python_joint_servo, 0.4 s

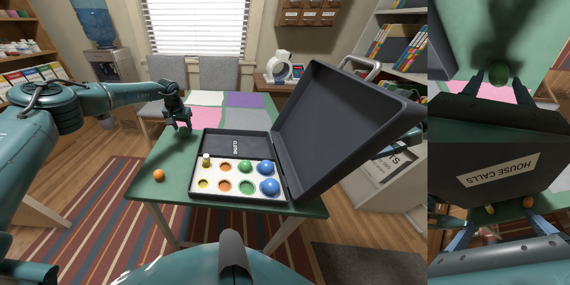R joints 76 68 -67 72 -47 93 -82, 479 -358 138, 1 77 -63, 100 -1 0, 110. L joints 98 25 -111 58 -79 65 -159, 654 205 35, 25 -5 -97, 18 98 -1, 62. Torso joints 263. Base. Head 6 40. Camera 114 8 421, 76 7 -65, 10 -100 0
right.servo_j([1.319, 1.191, -1.167, 1.257, -0.826, 1.619, -1.437])
right.gripper.move(0.110)
left.servo_j([1.705, 0.444, -1.942, 1.010, -1.382, 1.131, -2.779])
left.gripper.move(0.062)
torso.move(0.263)
base.move(0.000, 0.000, 0.000)
head.move(0.098, 0.701)

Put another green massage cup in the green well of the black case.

left.servo_j([1.692, 0.443, -1.944, 1.010, -1.388, 1.117, -2.776])
